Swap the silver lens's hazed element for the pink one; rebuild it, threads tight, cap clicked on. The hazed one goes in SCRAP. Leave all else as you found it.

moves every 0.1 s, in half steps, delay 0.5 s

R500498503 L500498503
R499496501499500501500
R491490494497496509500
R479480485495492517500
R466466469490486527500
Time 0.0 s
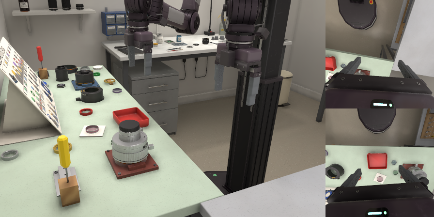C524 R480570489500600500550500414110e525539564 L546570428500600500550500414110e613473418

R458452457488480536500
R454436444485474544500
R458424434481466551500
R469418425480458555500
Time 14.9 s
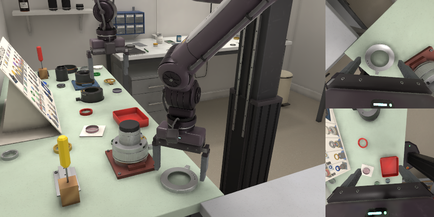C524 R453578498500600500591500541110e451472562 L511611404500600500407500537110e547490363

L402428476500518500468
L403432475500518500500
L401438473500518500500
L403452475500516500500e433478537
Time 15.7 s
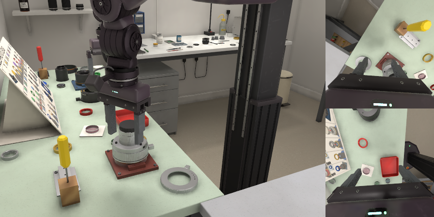C524 R453578498500600500591500541110e451472562 L476581395500600500418500557061e533474365

L469498491
L484498495500502500500
hold
hold
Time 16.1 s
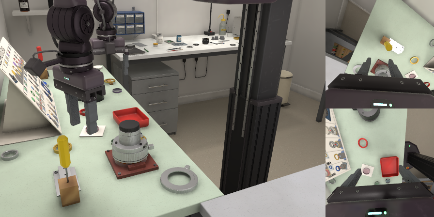C524 R453578498500600500591500541110e451472562 L455574390500600501425500566050e520471373

L503500500499500502500
hold
L504498501
hold
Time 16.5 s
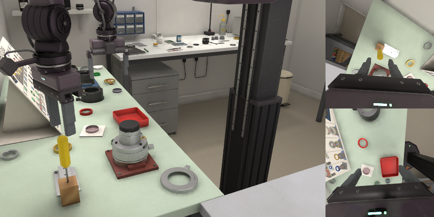C524 R453578498500600500591500541110e451472562 L447573387500600500428500569050e514471379

hold
L501520498499498502500
L500542497497498500500
L501560498497498500500
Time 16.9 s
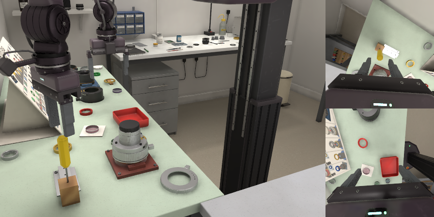C524 R453578498500600500591500541110e451472562 L447573387500600500428500569050e514472379

L500568500498498503500
L501564498
L503550500
L503536500
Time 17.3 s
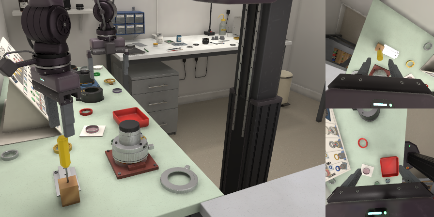C524 R453578498500600500591500541110e451472562 L447575387499600500427500569050e514473379

L503524500
L503510500
hold
hold
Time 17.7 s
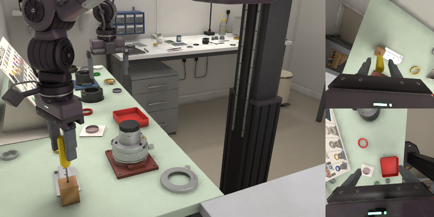C524 R453578498500600500591500541110e451472562 L446589387499600498426500568050e511481383

L504498501500500500460
L503498500500500500460
L503498500500500500460
L504498501500500500460
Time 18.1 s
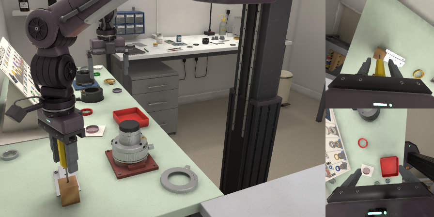C524 R453578498500600500591500541110e451472562 L446596387499600498426500568050e510485385

L504498501500500500465
hold
hold
hold
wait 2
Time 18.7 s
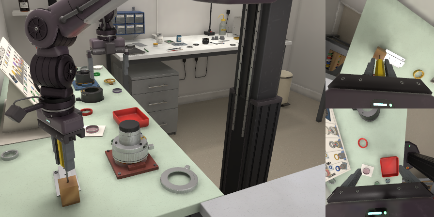C524 R453578498500600500591500541110e451472562 L446596387499600498426500568020e510485385

L504484501
L504468501
L504460501
L503458502
L504460501
L504460501
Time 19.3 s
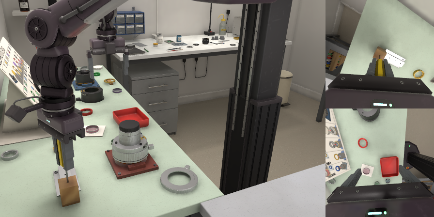C524 R453578498500600500591500541110e451472562 L446595387499600498426501568019e510485385

L503466502
L504472501e493480502
L504484501e491486505
L502492501e492500507
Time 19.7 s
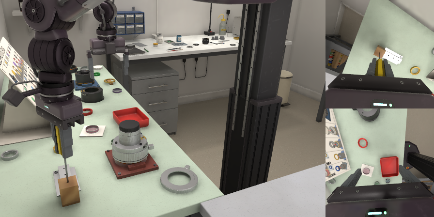C524 R453578498500600500591500541110e451472562 L446587387498600498426500568019e512480382

hold
hold
L507494521500532500500
L511490541500564500500
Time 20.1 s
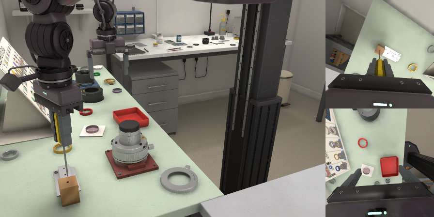C524 R453578498500600500591500541110e451472562 L446580387499600498426500568019e513475380

L512484555500584500500
L516484564501596498500
L519484566501602498500
L526486564501604498500e485462519
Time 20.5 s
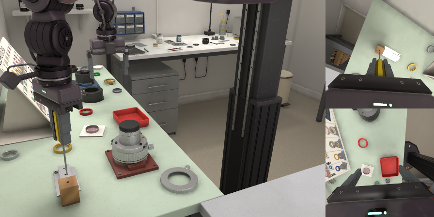C524 R453578498500600500591500541110e451472562 L446580387499600498429501570019e513475380

L536486558501604498500e490458515
L543486552500602500500e499476504
L550490550500602500500e503484500
L553492546501602498500e502492497
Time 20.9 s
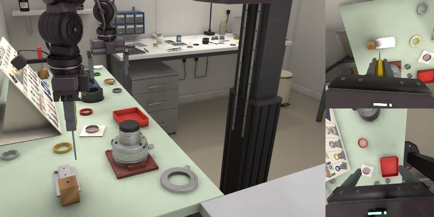C524 R453578498500600500591500541110e451472562 L449577400498600499489501599019e512469381

L550496540500594497500e501496498
L545496530498582499500
L537500521500562500500
L526498515500540500500e501500498
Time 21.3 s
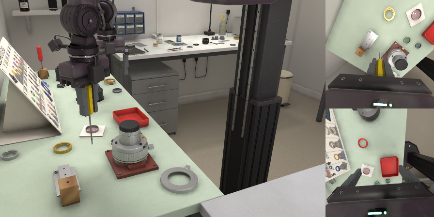C524 R453578498500600500591500541110e451472562 L456574413499600500564501577019e511462383

L515500507500520500500
hold
L503498500
hold
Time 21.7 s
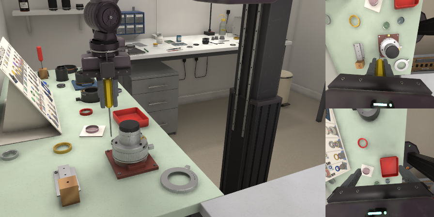C524 R453578498500600500591500541110e451472562 L467574421500600500598500520019e512459383

L503500500500502500500
L503506500500518500500
L503514500500534500500e493514505
L501518498500542500500e496524499
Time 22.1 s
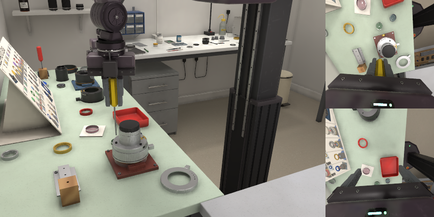C524 R453578498500600500591500541110e451472562 L469574422500600500600500507019e512458382

L501518498500540500500
L501510498500524500500
L503502500
hold
hold
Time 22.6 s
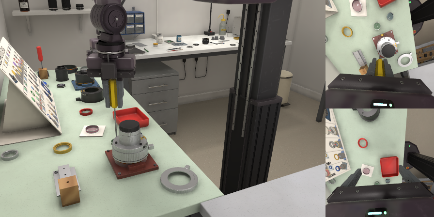C524 R453578498500600500591500541110e451472562 L469575423500600500600500493019e512459382

L503506500
L501512498499492502500
L501508498499450502500
L503502500500406500500
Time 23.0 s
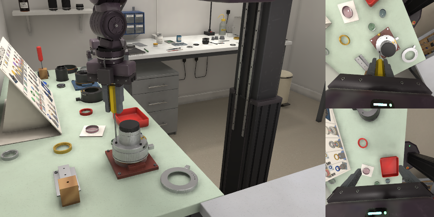C524 R453578498500600500591500541110e451471562 L469578422501600500597499474019e511461383

L503502500502388501500
L501502498502384501500
L501502498502382501500
L501502498500382500500
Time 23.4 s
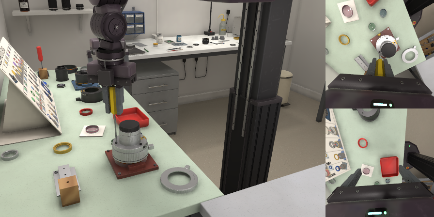C524 R453578498500600500591500541110e451471562 L469580422500600500597500477019e510462383

L503502500500382500500e507528495
L503500500500382500500
L503502500499382502500
L503502500500382500500
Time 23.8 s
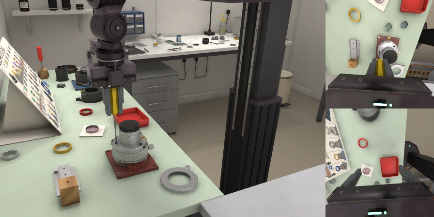C524 R453578498500600500591500541110e451471562 L468580422500600500585500553019e513469380

L501500498502384501500
L501500498502384501500
L503500500500382500500e510526497
L503502500499384502500
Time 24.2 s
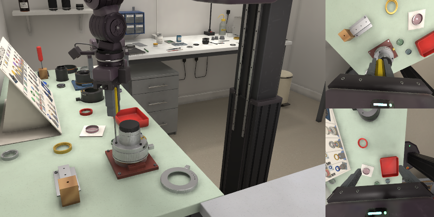C524 R453578498500600500591500541110e451472562 L468580422500600500512500599019e516475377

L503500500499384502500e499504502
L503500500500384500500
L503500500500384500500e498502503
L503502500500384500500e499500502
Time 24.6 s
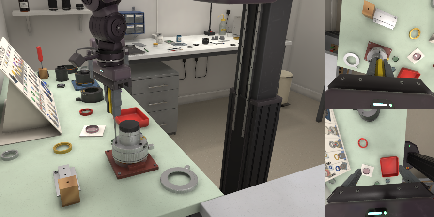C524 R453578498500600500591500541110e451472562 L468580422500600500430500571019e519482376

L503500500500384500500e496494502
L503500500499384502500e499502502
L503500500499384502500e499502502
L503502500500384500500e498504503
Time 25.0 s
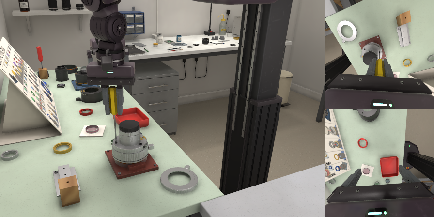C524 R453578498500600500591500541110e451472562 L469580422500600500401500489019e520485376

L503500500500384500500
L503500500500392500500e503518502
L503500500500432500500
hold
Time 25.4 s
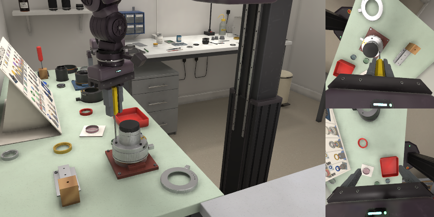C524 R453578498500600500591500541110e451472562 L469580422500600500446500416019e520484376

hold
hold
L503490500500504500500
L503480500500514500500e493476499
